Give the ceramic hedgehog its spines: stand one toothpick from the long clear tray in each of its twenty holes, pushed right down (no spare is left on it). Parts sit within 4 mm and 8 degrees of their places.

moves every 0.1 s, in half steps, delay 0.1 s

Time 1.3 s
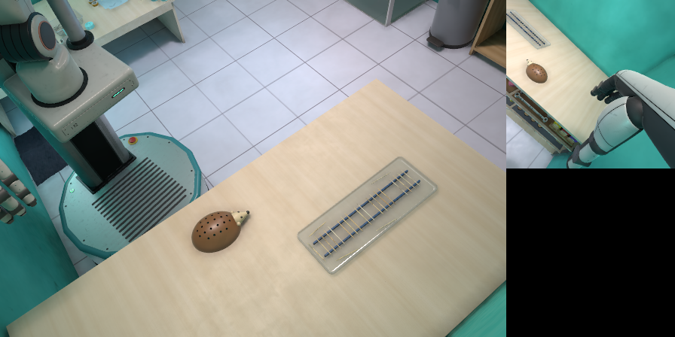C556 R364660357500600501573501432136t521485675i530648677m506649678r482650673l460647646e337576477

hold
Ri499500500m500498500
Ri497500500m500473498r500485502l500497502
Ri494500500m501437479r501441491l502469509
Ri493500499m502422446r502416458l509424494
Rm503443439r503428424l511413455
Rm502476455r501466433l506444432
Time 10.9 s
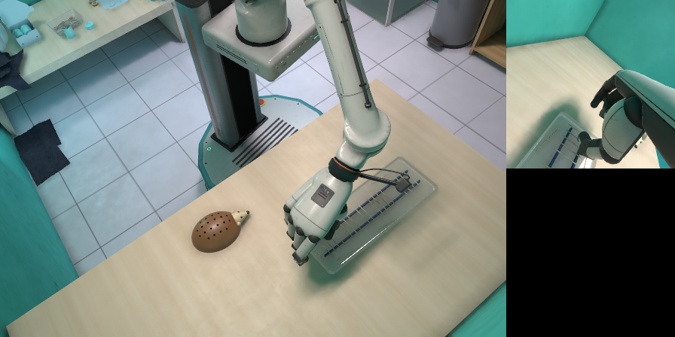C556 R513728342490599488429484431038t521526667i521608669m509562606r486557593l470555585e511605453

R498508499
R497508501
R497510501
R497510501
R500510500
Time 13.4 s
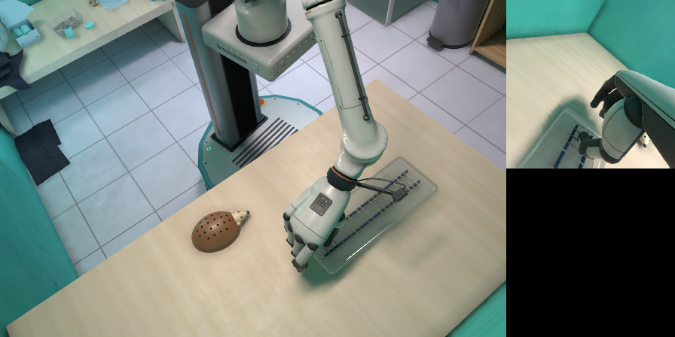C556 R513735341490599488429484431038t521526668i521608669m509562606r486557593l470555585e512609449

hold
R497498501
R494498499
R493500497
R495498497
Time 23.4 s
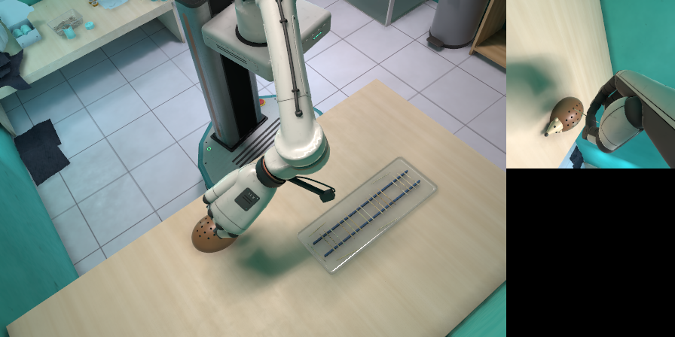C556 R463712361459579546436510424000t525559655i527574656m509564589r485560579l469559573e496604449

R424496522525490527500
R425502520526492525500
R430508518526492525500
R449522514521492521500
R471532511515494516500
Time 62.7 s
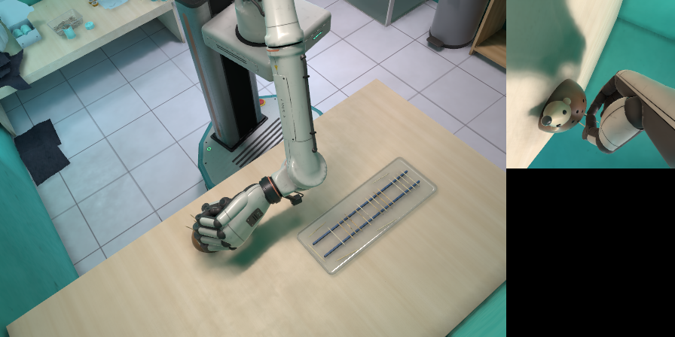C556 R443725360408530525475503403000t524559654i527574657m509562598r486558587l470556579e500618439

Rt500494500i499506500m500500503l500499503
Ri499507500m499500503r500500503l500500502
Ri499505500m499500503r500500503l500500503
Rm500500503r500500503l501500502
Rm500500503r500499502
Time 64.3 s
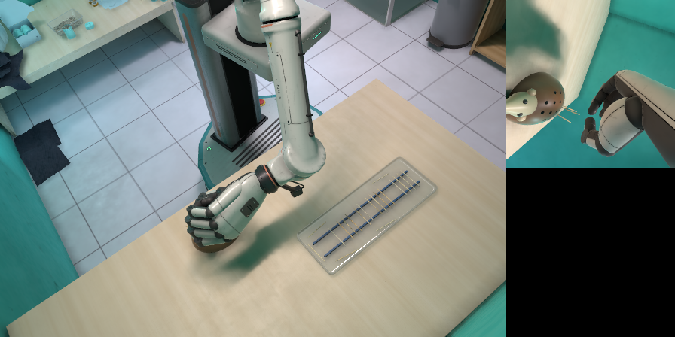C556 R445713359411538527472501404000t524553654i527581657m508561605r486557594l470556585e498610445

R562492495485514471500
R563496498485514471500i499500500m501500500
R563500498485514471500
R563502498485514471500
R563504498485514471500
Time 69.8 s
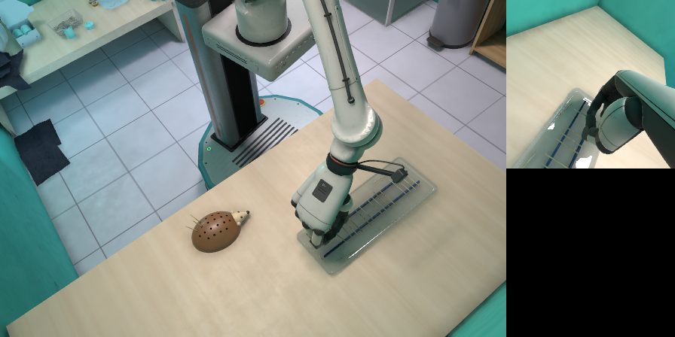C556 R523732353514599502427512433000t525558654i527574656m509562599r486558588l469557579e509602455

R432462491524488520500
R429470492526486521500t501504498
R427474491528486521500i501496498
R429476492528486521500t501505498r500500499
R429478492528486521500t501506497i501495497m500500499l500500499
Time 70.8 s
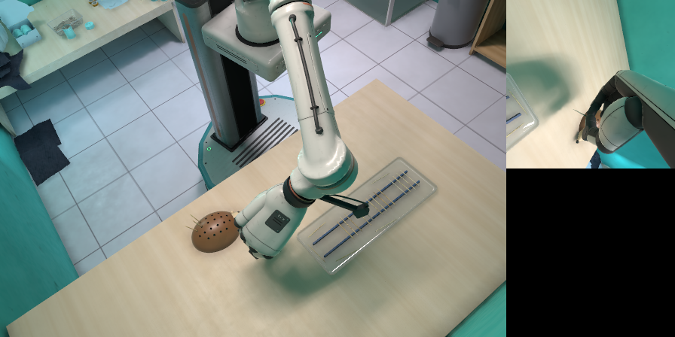C556 R483718350472584547439523424000t524558654i527574657m509562599r486558589l470557580e501613443

R429488496528486521500r500500499
R433492498528486521500t500503498i500497498
R433492498525484522500t500503498r499500500
R430494499527484523500i500496498r500500501l500500501
R430496499527486523500t501504498i501496498
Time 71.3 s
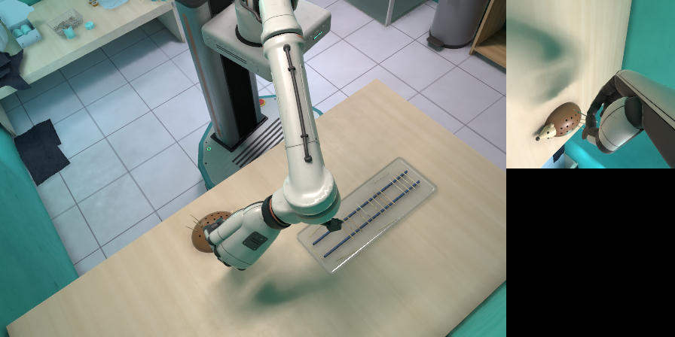C556 R463714349451562561444531423000t524558654i527574657m509562600r486558589l470557580e498625435

R434500500528486521500t501505498i501495498
R436502501528486521500i501495497r500500499l501500499
R437506504525486522500t500504498i500496498
R440512506525486522500
R452524509522486519500l500500501
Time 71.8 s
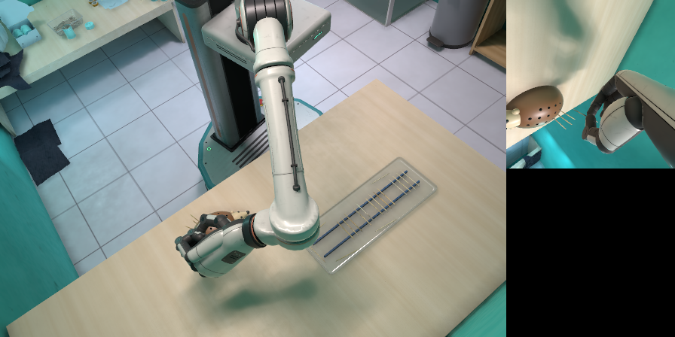C556 R444714350433535566447539425000t524558655i527574657m509562600r486558589l470557580e495637430

R468534512517490515500r500500501
R487522509509494509500m500500501
hold
hold
hold
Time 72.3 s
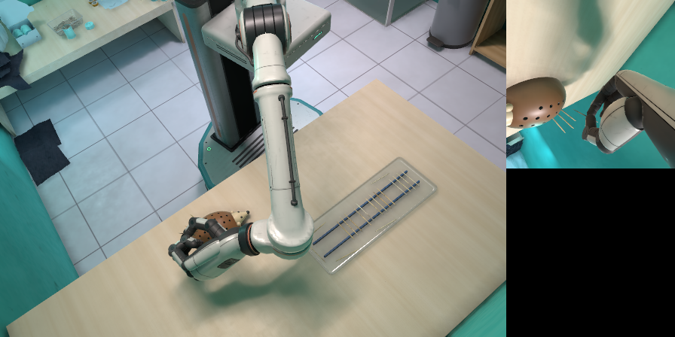C556 R438718351427522565447543426000t524558655i527574657m509561600r486558589l470557581e494644428

R499500502
R501502503
R502506505499502502500
R504506506500502504500
R505508504500502504500
R505506504
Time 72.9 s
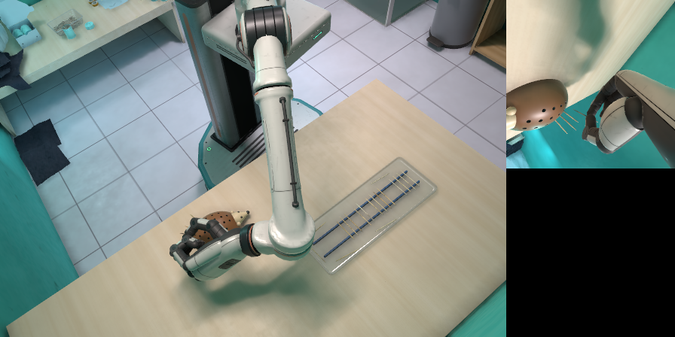C556 R439720351427521565446542427000t524558655i527574657m509561600r486558589l470557581e494645427

R504506506501502503500
R504506506500504504500
R505508504i501496498
R503504503t501505498m500501500
R499496502t501504498r500500499l501500499
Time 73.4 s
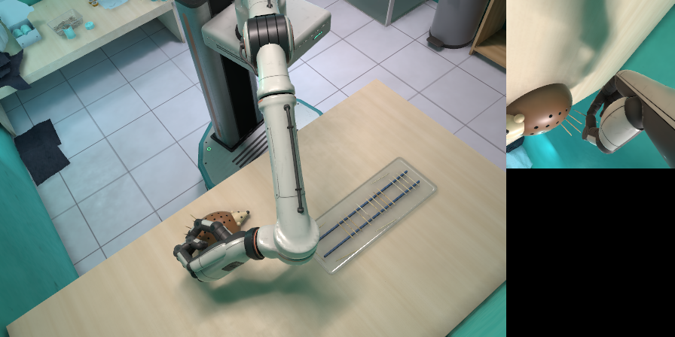C556 R440722352428519567443541428000t524558655i527574657m509561600r486558589l470557581e495650427

hold
hold
Rr499500500
Rl500500501
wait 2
R497498505
hold
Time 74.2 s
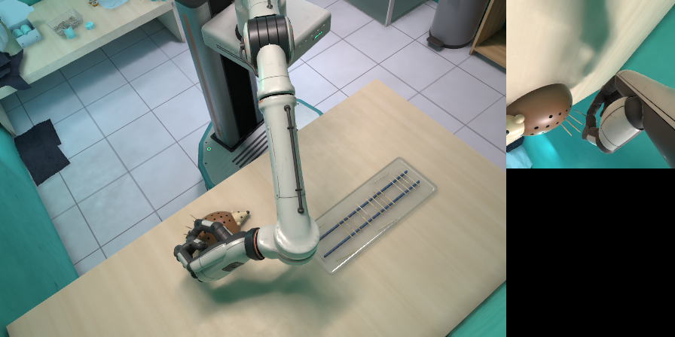C556 R440722352428519567443541428000t524559655i527574657m509562600r486558589l470556581e495650427

R499500506
R502502505
R502502505
R501502503
R501502503
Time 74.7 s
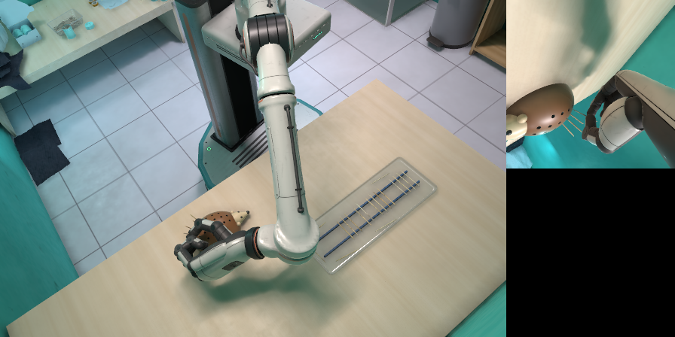C556 R440723353428518567443541428000t524559655i527574657m509562600r486558589l470557581e495649427

R502504505
R502504505
R499496502
hold
hold
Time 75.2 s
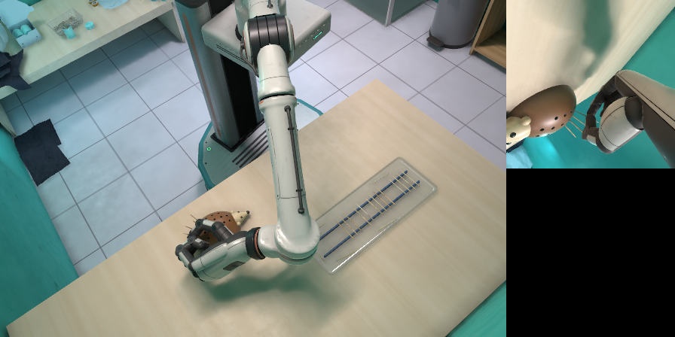C556 R440724353428518567443541428000t524559655i527574657m509562600r486558589l470557581e495650427

R499496502
hold
hold
R497490501
R496482498
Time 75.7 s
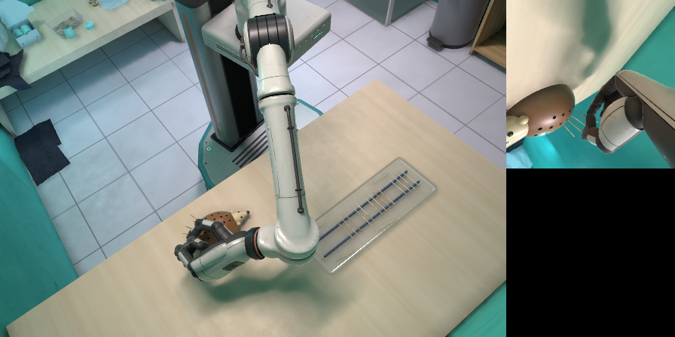C556 R440723353428519567443541428000t524559655i527574657m509562600r486558589l470557581e495649427

R496484498
hold
hold
hold
hold
R501500503500500504500
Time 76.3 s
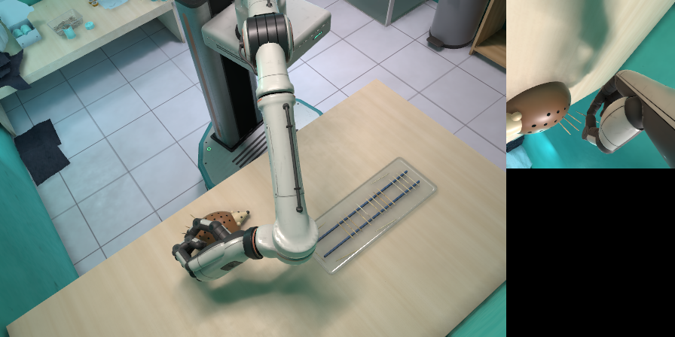C556 R439721352428519567443541428000t524559655i527574657m509562600r486558589l470557581e495649427

R503504503500502509500
R505506504500502513500
R505506503500502515500
R505506504501502512500
R505506504
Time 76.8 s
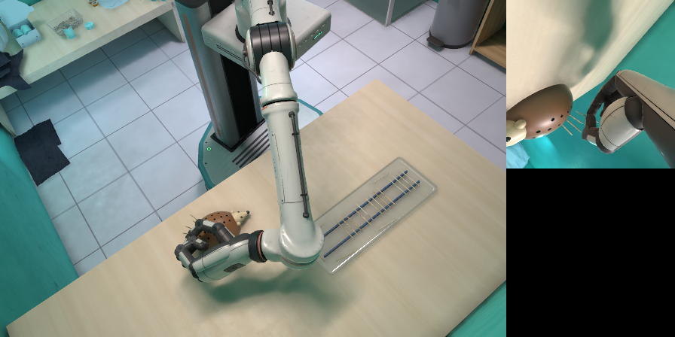C556 R440722352428513568439535429000t524559655i527574657m509562600r486558589l470557581e496655426

R503502503
R502502505
R500502504
R501502503
R503502503
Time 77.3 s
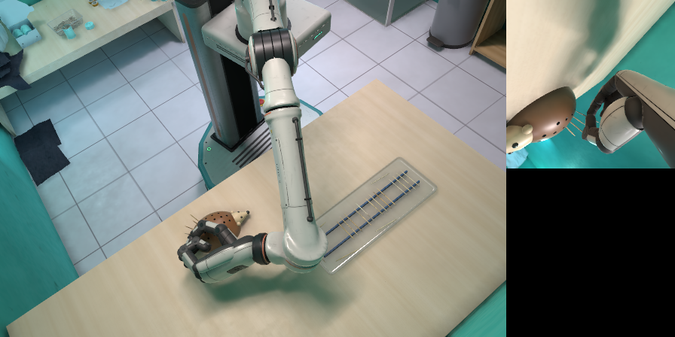C556 R441724353428510568438535429000t524559655i527574657m509562600r486558589l470557581e497658426

R504504506
R502506505
R497494501
hold
hold
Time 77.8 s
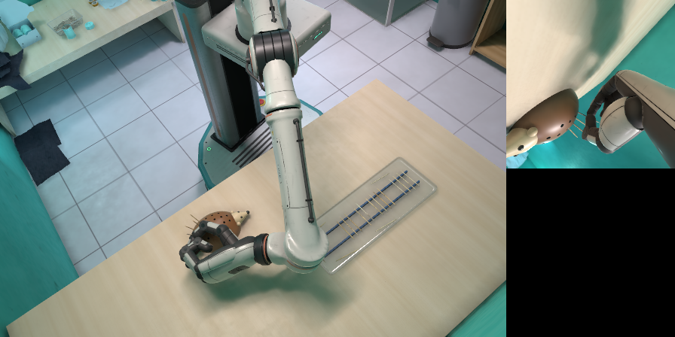C556 R441725353428510568438535430000t524559655i527574657m509562600r486558589l470557581e497659426

hold
R501498503
hold
hold
R500500504
R502502505
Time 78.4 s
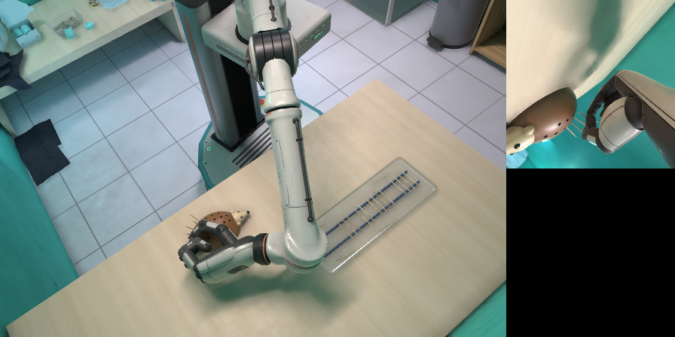C556 R441724353428510568438535429000t524559655i527574657m509562600r486558589l470557581e497659426

R503504503
R503502503
R500502504
hold
R501500503
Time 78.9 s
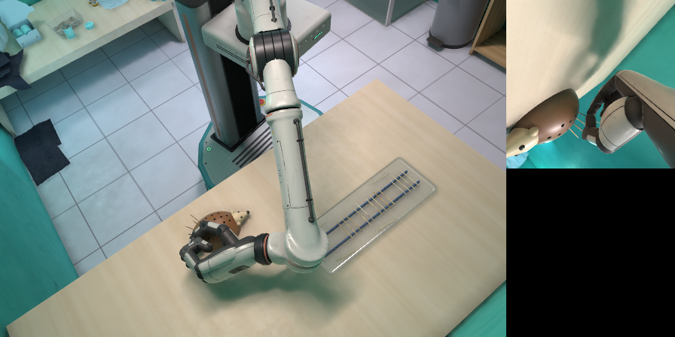C556 R441725353428510568438534429000t524559655i527574657m509562600r486558589l470557581e497659426

hold
hold
hold
R501500503l501500500
R502502505
R502506505
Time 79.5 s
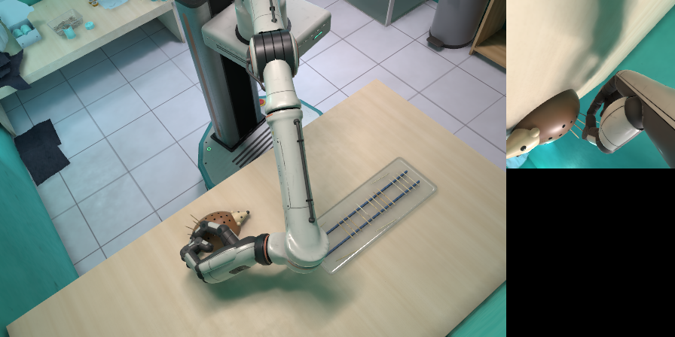C556 R442726353428510568438535429000t524559655i527574657m509562600r486558589l470557581e497659426

R503506503
R505508504
R504506506
R502504505t501505498
Rt500504498l500500499
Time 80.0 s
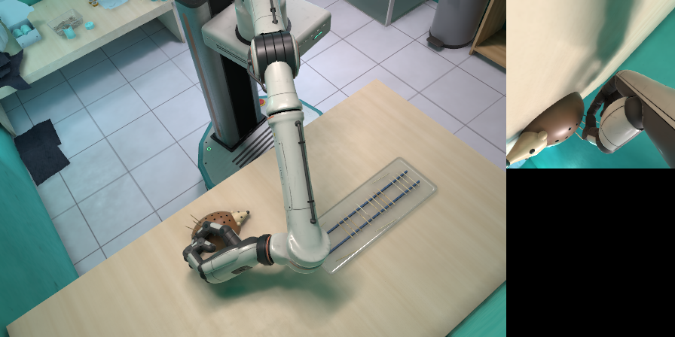C556 R442728354428510568438535430000t524559655i527574657m509562600r486558589l470557581e498660426

R501500503
hold
Rt501504498l501500500
Rt501502499i500499499m500500503r500500503l501500502
Rt501500500i500501500l500500502
Rt500494500i499506500m500500503r500500503l500500502
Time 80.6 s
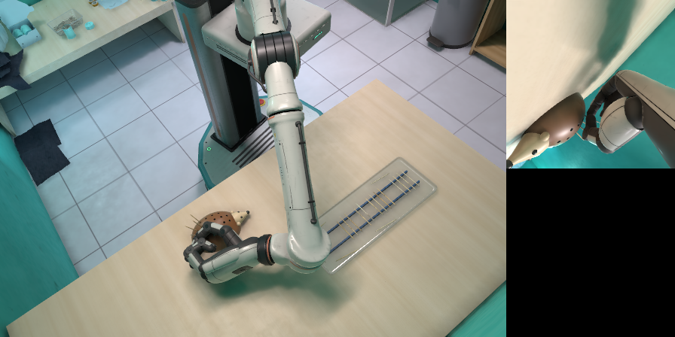C556 R443728354428510568438535430000t524559655i527574657m509562601r486558590l470556581e498660426

Rt500494500i499507500m499500503r500500503l500499502
hold
hold
Rm500500501l501500501
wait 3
R499496502
R497490501
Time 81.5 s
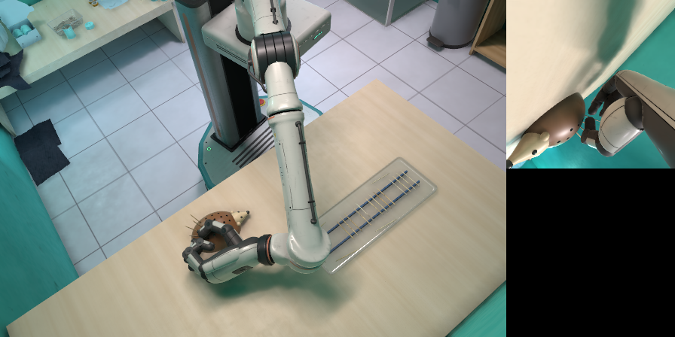C556 R443728354428510568438535430000t524553655i526581657m509562606r486558594l470556584e498660426

R493480497
R487466494
R484458491
R483454490
R500458491494502495500
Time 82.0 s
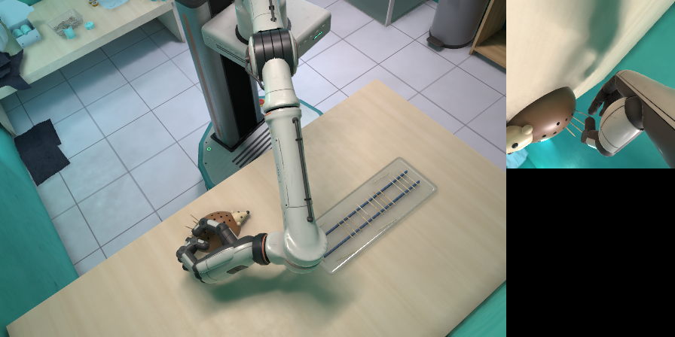C556 R440722352428510568438535429000t524553655i526581657m509562606r486558594l470556584e496658426

R528464495483506488500
R553472500477508483500
R565482503472510479500
R567490507471510478500
R568496509471512476500
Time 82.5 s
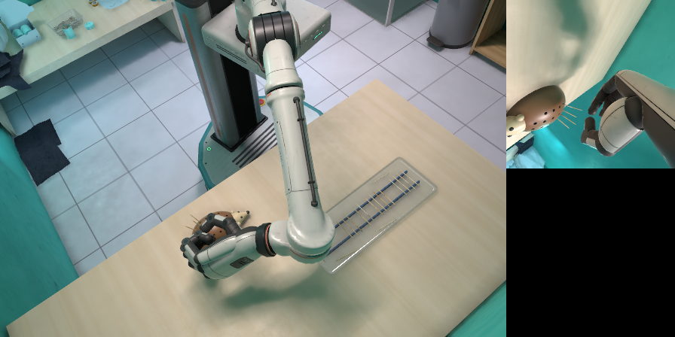C556 R449716351434529569438531428000t524553655i526581657m509562606r486558594l470556584e498647428

R570498510471512476500
R569498512471512476500
R569500512470512475500
R569502512470512475500
R569502512471512476500
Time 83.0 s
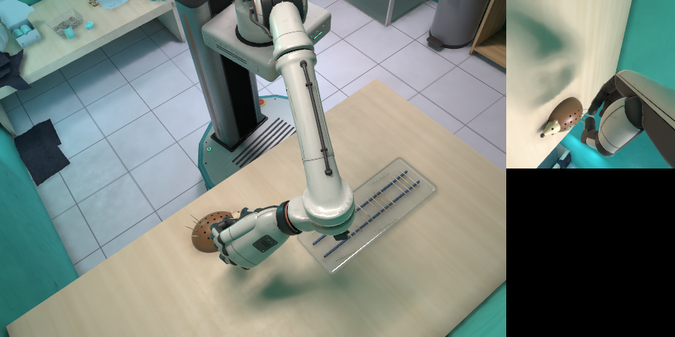C556 R469717352450560563436525427000t524553655i526581657m509562606r486558594l470556584e502630433

R571504513471512476500
R568506514471510476500
R568508514470512475500
R570508515470512475500
R570510515471512476500
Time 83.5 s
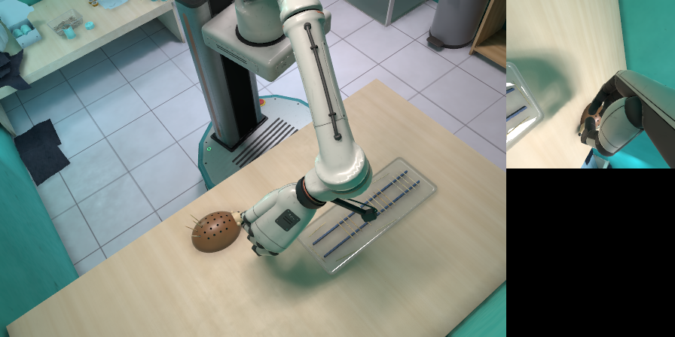C556 R489721355472583548434519428000t524553655i526581657m509562606r486558594l470556584e505615443

R569510516471512476500
R569512516471510476500
R569516516471510478500
R569518516471512476500
R569522516471512476500
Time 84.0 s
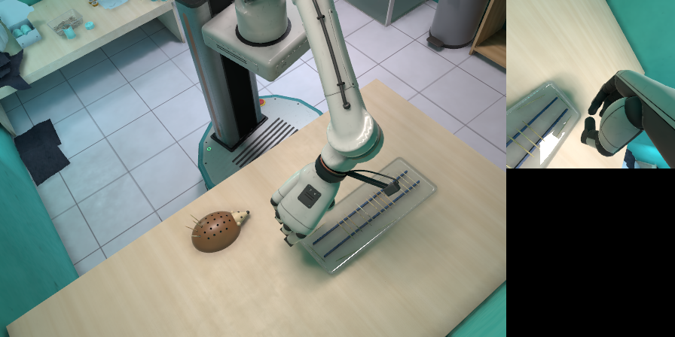C556 R510726357494597525430514430000t524553655i526581657m509562606r486558594l470556584e507604453

R568524516473510477500
R561530515474508479500
R550534512479508484500
R529528509488506488500
R512512503
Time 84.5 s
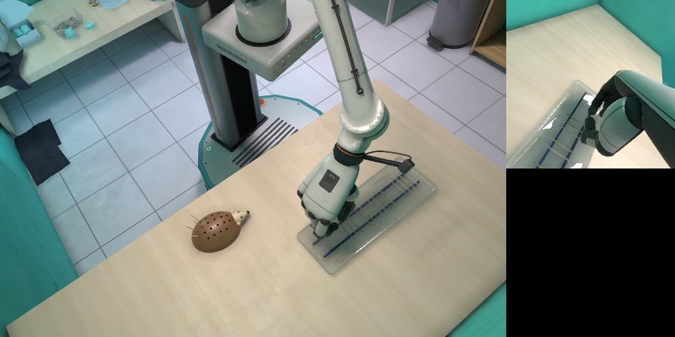C556 R529734359514599500426511434000t524553655i526581657m509562606r486558594l470556584e511600458

hold
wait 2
R497498501
hold
R497498503
R497498503
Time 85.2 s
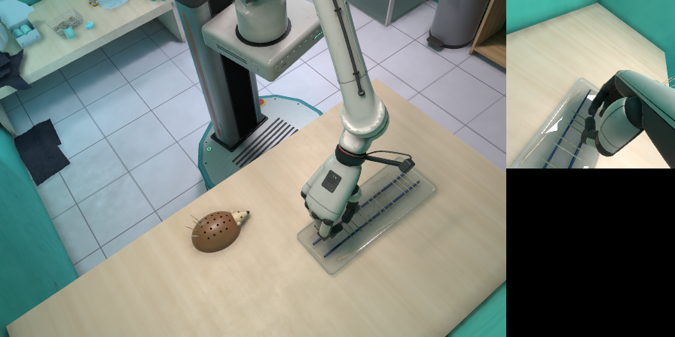C556 R530736359517599499425512434000t524553655i526581657m509562606r486558594l470556584e511600458

hold
hold
hold
R499502502
R497508501
R497510501
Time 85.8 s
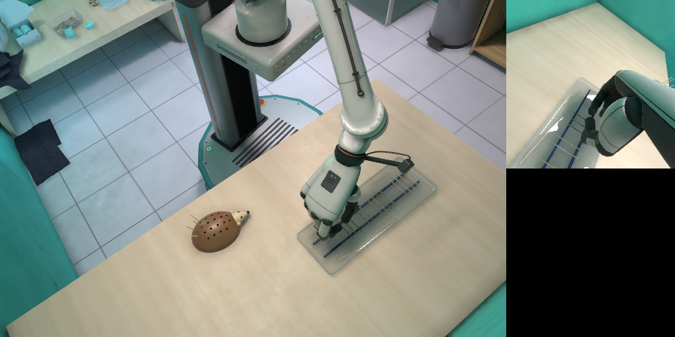C556 R530736359517599499425512434000t524553655i526581657m509562606r486558594l470556584e511600458

R497508501
R499508502
R499508502
R499508502
R497504501
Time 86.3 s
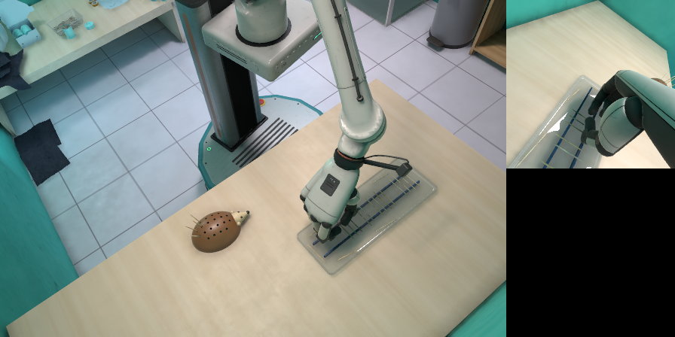C556 R530739359517599499425512434000t524553655i526581657m509562606r486558594l470556584e512602456

R498502504
R498502504
R499502502
R500502500
R499502502
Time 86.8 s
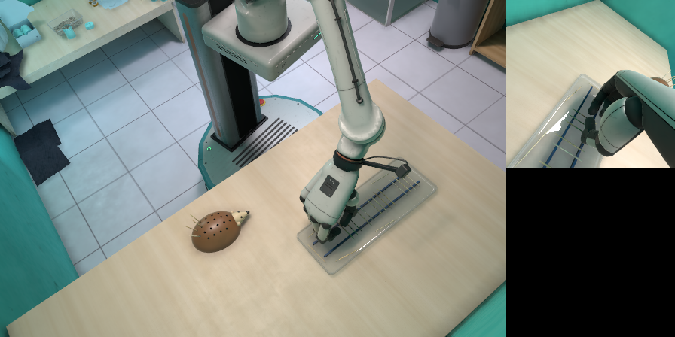C556 R529741359517599499425512434000t524553655i526581657m509562606r486558594l470556584e512602456

R499504502
R499498502
hold
hold
hold
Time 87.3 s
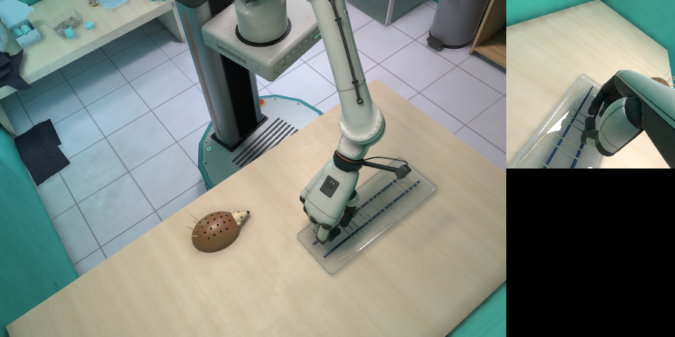C556 R529741359517599499425512434000t524553654i526581657m509562606r486558594l470556584e512603455

Rt500499500
hold
Rt500504500i500495500
hold
Ri500495500
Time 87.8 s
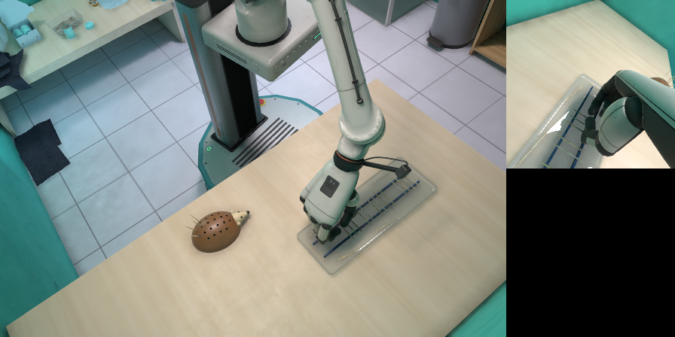C556 R530741359517599499425512434000t524555654i526579657m509562605r486558594l470556584e512603455

Rt500504500i501495499
R499498502t501501499i501497498
Rt501508496i502491495m500500497r500500497l500500497
Rt501504497i501495497m500500496r500500496l501500496
Rt500502499i500498499m500500496r500500496
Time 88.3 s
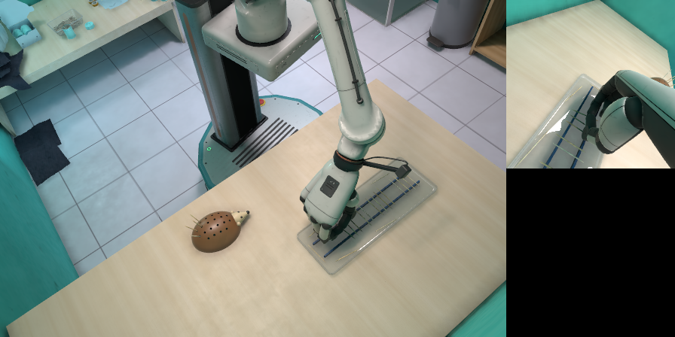C556 R530741359517599499425512434000t525558654i527574655m509562604r486557592l470556583e512603455

R499496502m500500497l501501498
R499492502r500501498
R500486500i500499500
R503480499
R505476494
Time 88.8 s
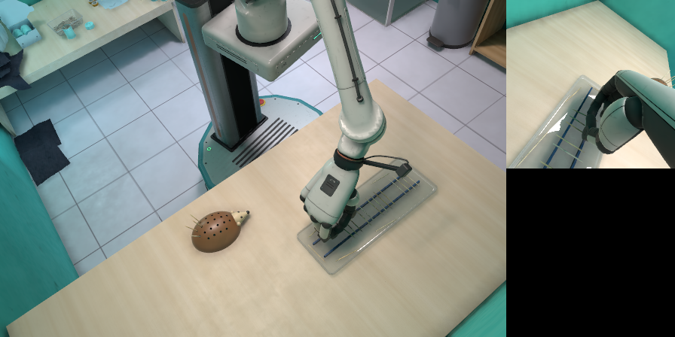C556 R530739359517599499425512435000t525558654i527574655m509562600r486558589l470557580e512602456

R509474489
R507480490
R502488496
R499496502
hold
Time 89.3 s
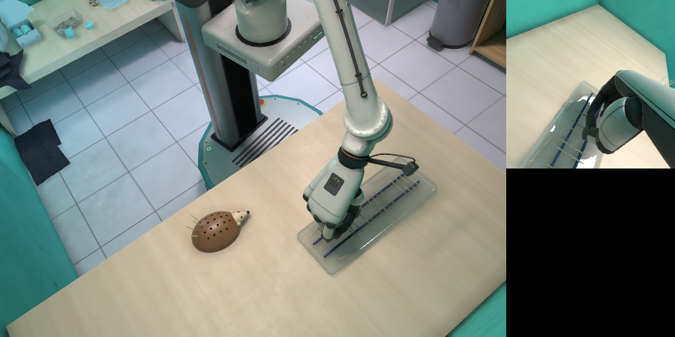C556 R531735357517599499425512434000t525558654i527574656m509562600r486558589l470557580e512601457

Rt501503498i500499500m500500501r500500501l500500501
hold
hold
hold
R501498503t501505498i500498500m500500499r500500499l501500499
hold
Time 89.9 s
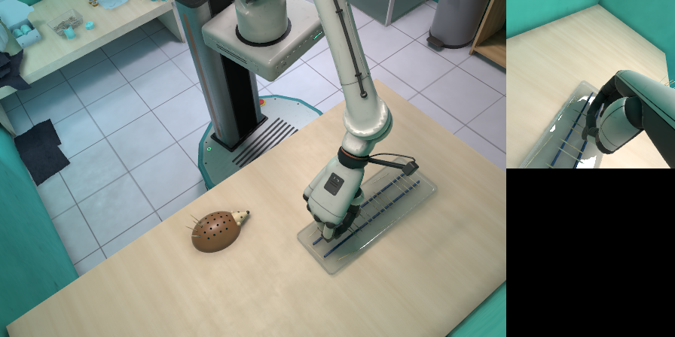C556 R531735357517599499425512434000t525558654i527574656m509562601r486558590l470557581e512601457

Rt501506496i500497499m500500498r500500498
Rt501506497i501496498l500500499
R496494500499498502500t501507497i501495498r500500498
R479478497505494509500t501507496i501494498m500500499l500500499
R460460495510490516500t501508496m500501498
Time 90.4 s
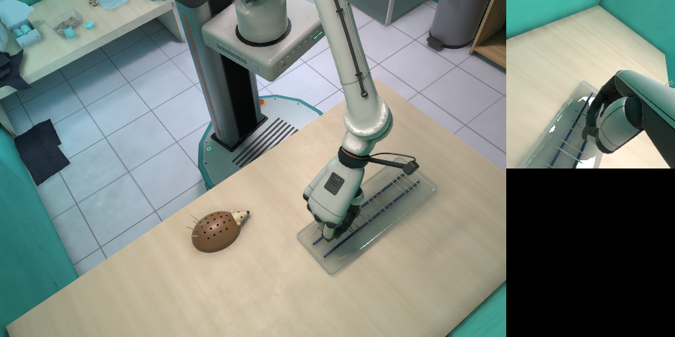C556 R531734357515599499426511434000t525559655i527574656m509562599r486558588l469557579e512601457

R443454494515488520500t501509495i501493497r500501499
R435460492520486524500i501493496l501500499
R431468492521484527500t501510495i501492496r499501499
R431470492520482529500t502511494m500500499r499500499
R431472492520482529500
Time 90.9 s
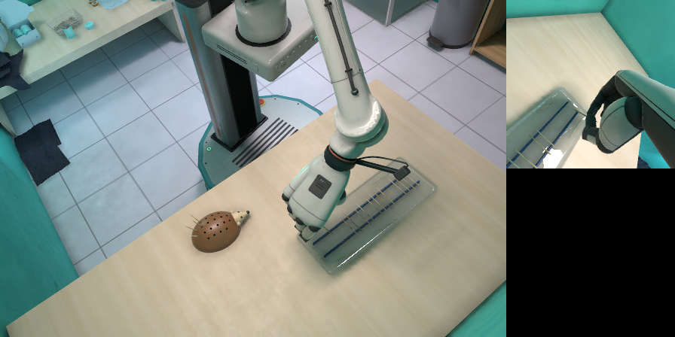C556 R513724355494599516434508426000t524559655i527573657m509563597r486559586l470557578e508600456

R431476492520484529500i502491496r500500499
R433478493520484529500
R434480496520484529500
R432482495520482529500t501512494i501491495l500501499
R432484495518482528500
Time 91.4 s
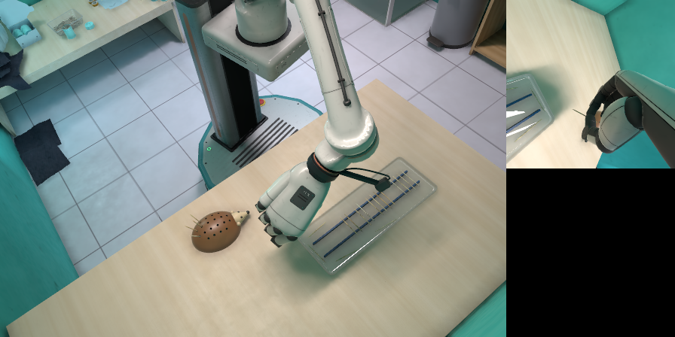C556 R493717354465589531444507417000t525558655i528572657m509563596r486558586l470557578e506604452

R434484496518484528500t501511495i501492496
R431484497520484529500t501507496i501495497l501500501
R433488498520482529500t501505497i501497498m500500502r500500501l501499502
R433490498518482528500m500499503r500500502
R433492498518482528500
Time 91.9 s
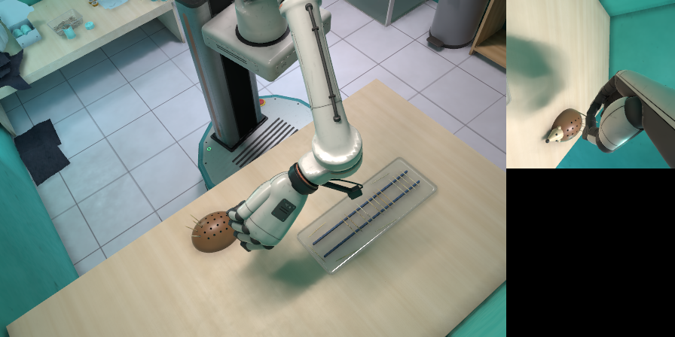C556 R473713353439570538456511411000t524559655i527573657m509562597r486558586l470557578e503608448

R434494500520484529500m499500502r500500502l501500502
R433496502520484529500
R433500502518482528500
R433506502518482528500
R437510504518482528500
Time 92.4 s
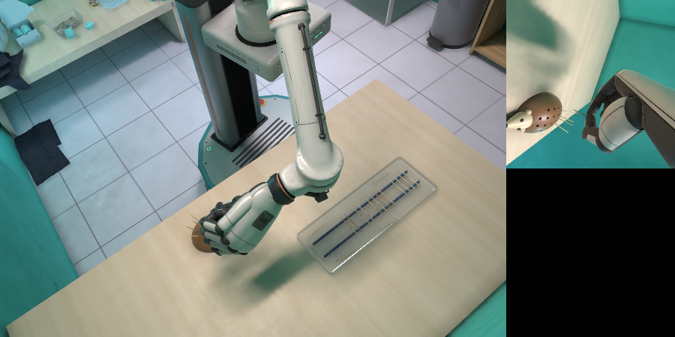C556 R454711352419545537467518407000t525559655i527573657m509562599r486558589l470557580e500612444

R450524508515486525500
R466534511511488518500
R483524508
R496506505503498503500
hold
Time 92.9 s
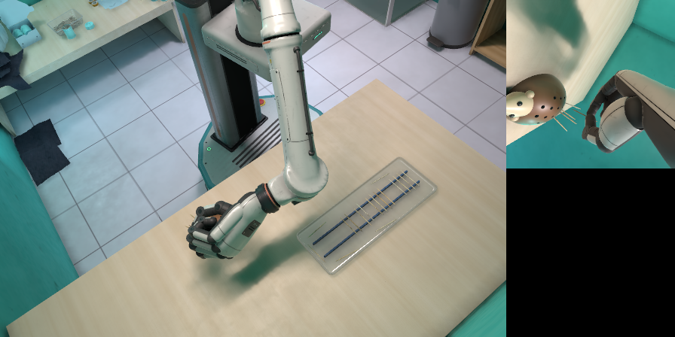C556 R443716353409527533473523406000t525559655i527573657m509562599r486558589l470557580e498617440

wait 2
R500500504
R502504505
R502506505497500501500
R502508505
R502508505
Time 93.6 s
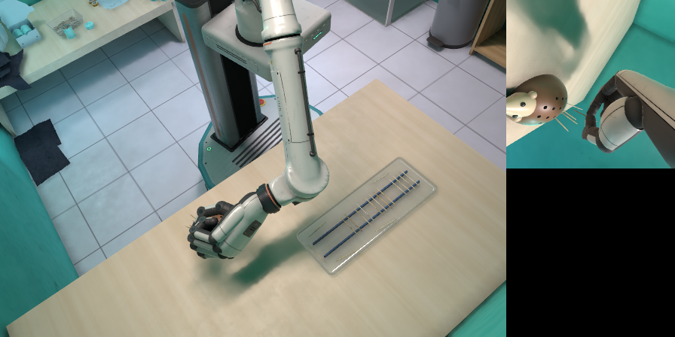C556 R444716354409527533473523406000t525559655i527573657m509562599r486558589l470557580e498617440

R502506505
R503506503499500502500
R503506503
R500504504
R500502504
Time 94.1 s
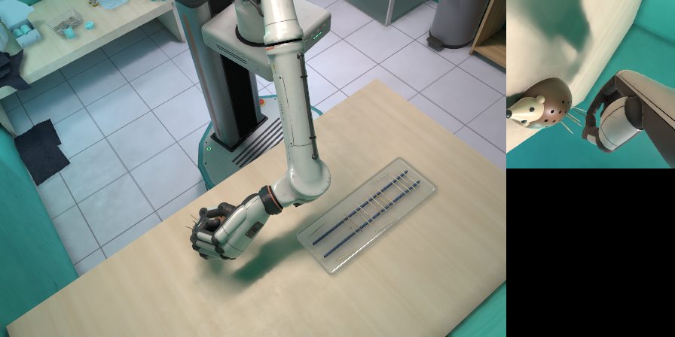C556 R444719354409526532473522406000t525559655i527573657m509562599r486558589l470557580e499619439

R500502504
R501502503
R501502503
R501502503
R500504504
